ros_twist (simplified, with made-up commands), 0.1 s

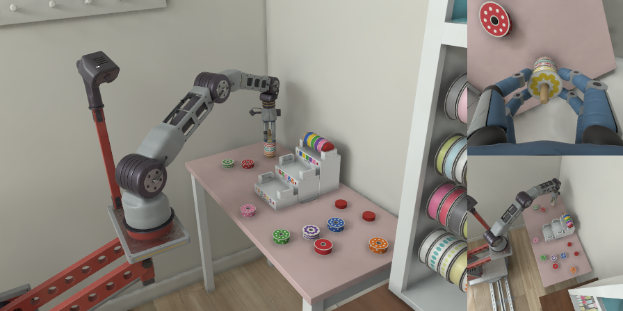R 975 316 103, 0 0 -100, 51 86 0, 39, tips 19 -27 146, 18 28 146, -18 27 146, -18 -28 146. Base. Camera 84 -1174 856, 38 81 -44, 89 -45 -6

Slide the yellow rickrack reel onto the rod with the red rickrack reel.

twist: {linear: {x: 0.000, y: 0.000, z: 0.000}, angular: {x: 0.00, y: 0.00, z: 0.00}}
gripper: {position: 0.026}
thumb: {thumb_x: 0.009, thumb_y: -0.031, thumb_z: 0.010}
index: {index_x: 0.000, index_y: 0.060, index_z: 0.010}
middle: {middle_x: 0.000, middle_y: 0.051, middle_z: 0.010}
ring: {ring_x: 0.000, ring_y: -0.061, ring_z: 0.011}
cmd_vel: {linear: {x: 0.000, y: 0.000}, angular: {z: 0.00}}
